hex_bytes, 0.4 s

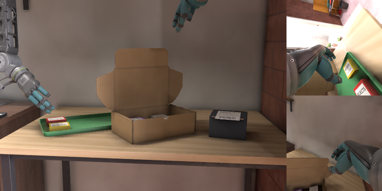R 118 -54 1055, -33 89 30, 2 -31 95, 30, tips 15 24 124, 24 69 125, 6 69 125, -10 40 66. L -332 220 1042, 68 70 24, -34 0 94, 70, tips 15 -5 125, 24 -89 125, 6 -89 126, -10 -41 65. Base. Camera 1095, 0 17 99, 100 0 0

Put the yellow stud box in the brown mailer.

800800800800800800AF880080080080080080080080080080080080081C80B8CA800800800459800800800800800800800800800800800800800800800
